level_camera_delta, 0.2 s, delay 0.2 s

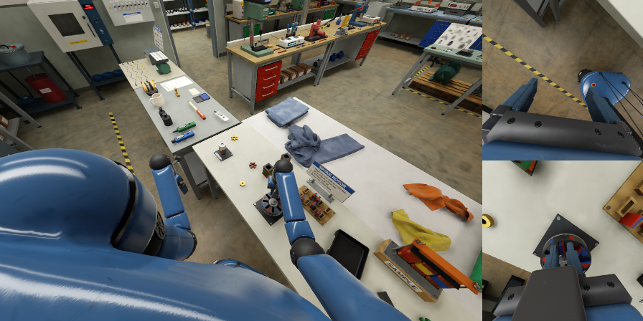R 177 770 395, 0 100 0, 99 0 -16, 18. L -328 731 409, -2 100 6, 88 5 -47, 94. Base. Camera 862, 0 78 62, 100 0 0

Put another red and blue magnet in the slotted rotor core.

R535490499500515500500 L500500500 B500500500
